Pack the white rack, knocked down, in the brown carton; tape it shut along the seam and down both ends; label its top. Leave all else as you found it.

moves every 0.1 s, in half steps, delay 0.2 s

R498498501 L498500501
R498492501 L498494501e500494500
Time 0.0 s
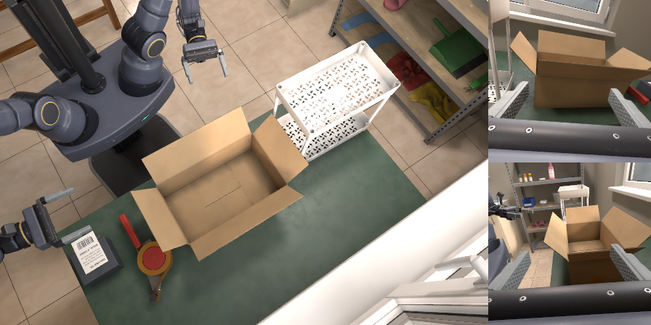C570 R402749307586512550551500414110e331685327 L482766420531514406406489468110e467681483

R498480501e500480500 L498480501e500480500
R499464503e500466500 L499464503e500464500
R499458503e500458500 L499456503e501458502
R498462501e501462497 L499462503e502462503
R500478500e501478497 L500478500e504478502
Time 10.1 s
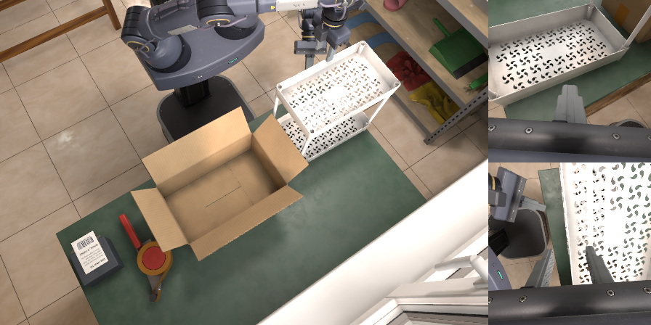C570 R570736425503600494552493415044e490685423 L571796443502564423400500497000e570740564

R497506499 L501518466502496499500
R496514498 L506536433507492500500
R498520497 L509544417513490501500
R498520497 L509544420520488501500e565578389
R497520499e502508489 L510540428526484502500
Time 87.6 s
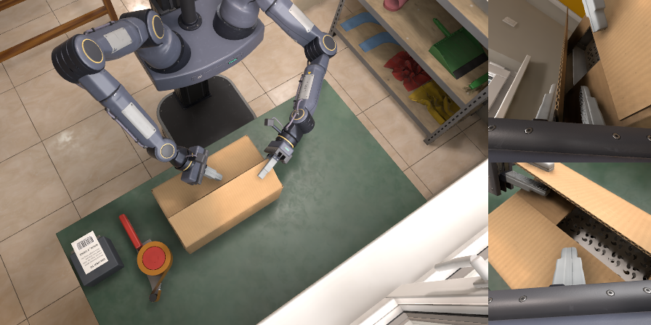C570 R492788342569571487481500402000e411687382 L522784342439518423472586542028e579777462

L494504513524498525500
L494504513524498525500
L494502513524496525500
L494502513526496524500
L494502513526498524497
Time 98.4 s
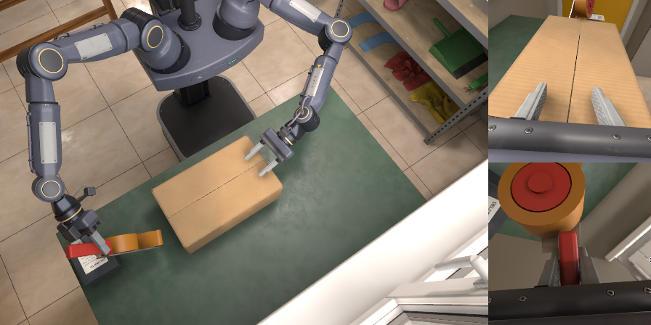C570 R415767279548562438584447512022e383699388 L518788351428540443438500578062e586755458

R544478530482472519500
R543480529482472519500
R543480529481472518500
R539482527482476517500
R527486518489484512500
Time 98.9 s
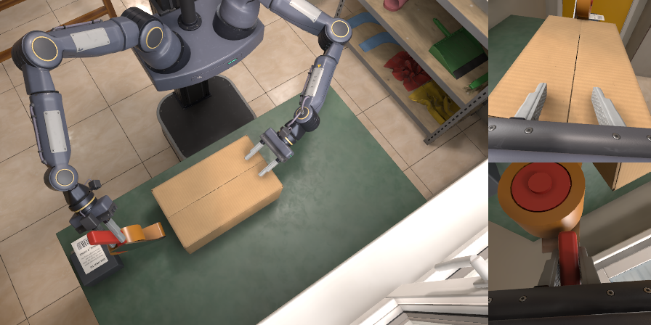C570 R426763286552560440585468541022e381696392 L518788351428540443438500579062e586755458

R511492509496494505500
hold
hold
R515498512
R528502520
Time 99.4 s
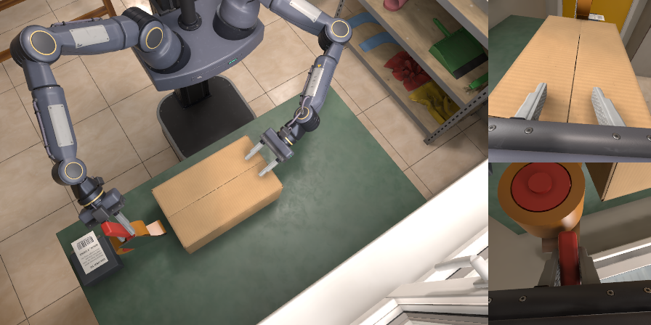C570 R431761290554560441582479554022e381694394 L518788351428540443438500578062e586755458

R532500522
R523498516
R516496513
R513494513
R512480511502500499500
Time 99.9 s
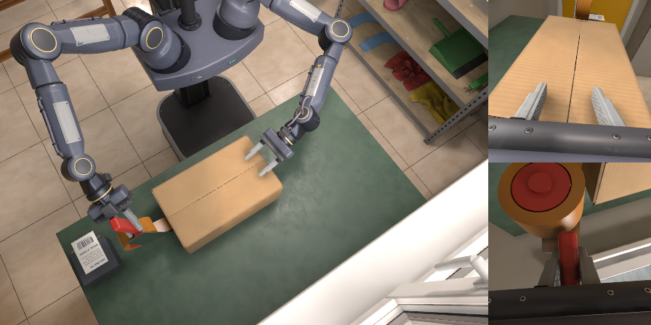C570 R437762293554560441582479553022e382692394 L518788351428540443438500578062e586755458

R511466509502500499500
R511456509
R510456508502500496500
R510456508502500496500
R510456508502500496500
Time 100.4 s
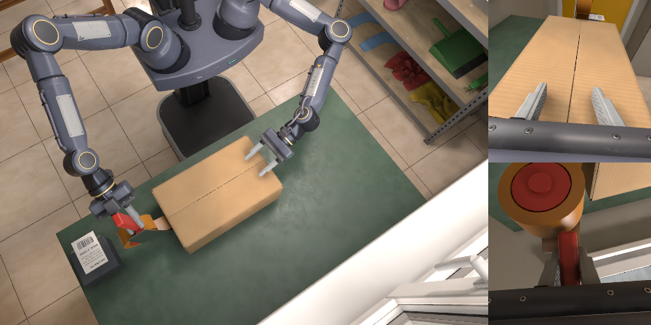C570 R438757294552561440583483554022e385687397 L518788351428540443438500579062e586755458

R510460508501500497500
R511464509
R512470511501500497500
R515476512501500497500
R516482513502500499500
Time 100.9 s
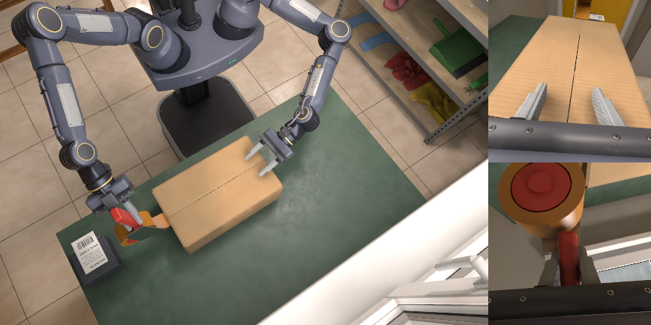C570 R439748295550561439583486554022e388681400 L518788351428540443438500578062e586755458

R519488514502500499500
R520490516500500500500
R518494517499498503500
R524496518499498503500
R532496522499500503500
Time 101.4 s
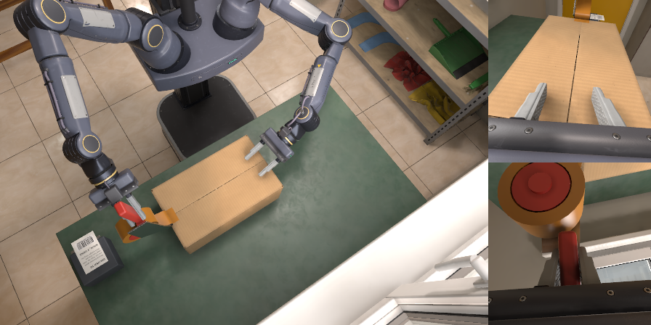C570 R442743297548561437584489554022e391677403 L518788351428540443438500578062e586755458

R544498530499500503500
R553500537501498502500
R560504539503498501500
R560510539504498499500
R547506534497500507500
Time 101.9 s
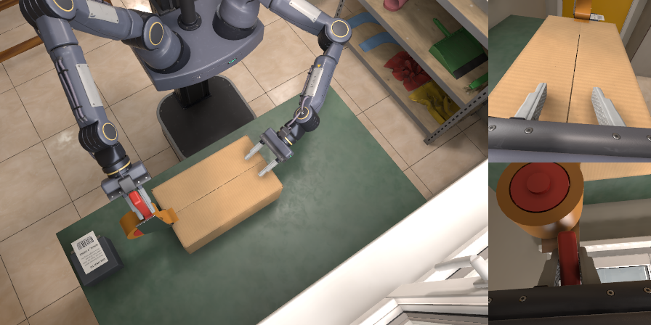C570 R449740301543560433584501554022e397671407 L518788351428540443438500579062e586755458

R544504533495500511500
R547504534495500511500
R547506534497500509500 L501506502
R544508533496500508500 L498492504
R540508531496500508500 L494478506500500500500
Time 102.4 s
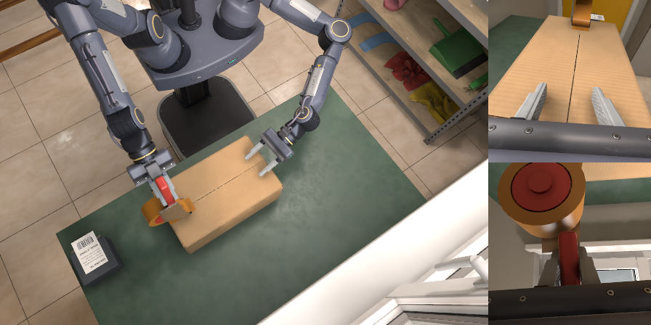C570 R463740310541561432584505554022e408665410 L518788351428540443438500578062e586755458

R539510529497500509500 L488468511496496505500
R539512529497500509500 L477476523491492511500
R543514532497500509500 L464484536486490514500
R544514533497500509500 L460490541483486518500
R549516537497500509500 L460492541482482519503
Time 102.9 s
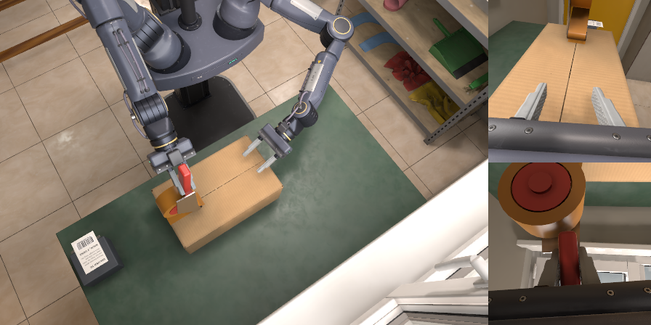C570 R475740317537560429583514554022e423660416 L516784354428535440436500577062e588754461

R550516539495500511500 L473494535482478517500
R553518539497502509500 L484494527484474513500
R549518537496502508500 L497496517488470508500
R549518537497502507500 L502498511490470507500e506484501
R549518537497500507500 L506498508490470507500e501494497
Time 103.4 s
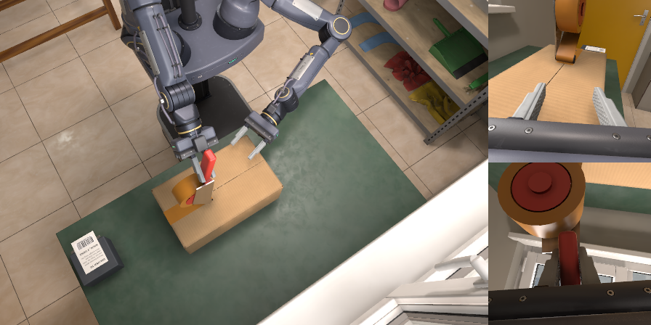C570 R486740325532559426581524554022e446658427 L508782363435517426425501566065e590764471

R552518538497500507500 L508500509491468504500e497504495
R549518537499502506500 L508500509491468504500
R550516536498502504500 L508500509491468504500
R549516534498502504500 L509500511491468504500
R550514536498500504500 L508498512491468504500
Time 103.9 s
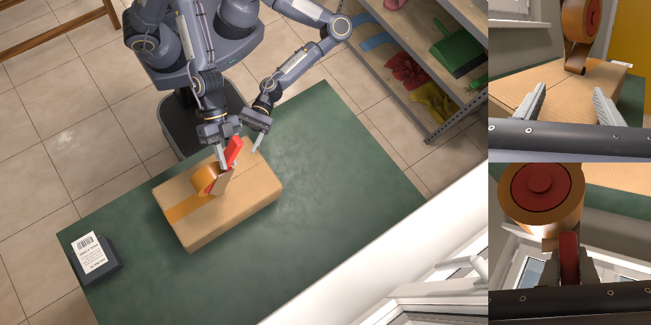C570 R502741335525557421578536551022e468663443 L510782366460505408408502540065e590763470

R549514537499500503500 L506508508493474504500
R549512534499502503500 L503520505495484503500
R552512535499502506500 L502526503497492502500e485540510
R549510534499500506500 L501524502e491528511
R550510536497500507500 L498520501e495512503
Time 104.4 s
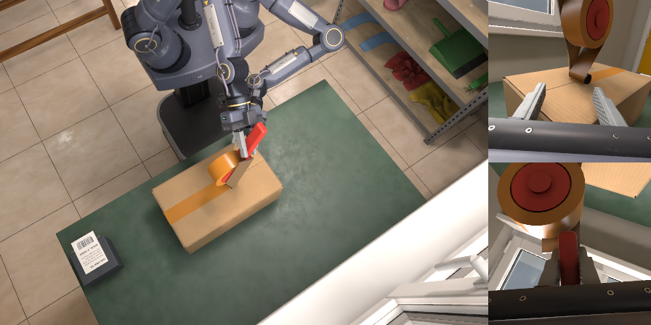C570 R515742344520554418575546549022e482673457 L512784368483497401401500517065e585773469

R548508535497500507500 L496516501e498496494
R533506524 L497510499
R513502508
R500502500
R497502499
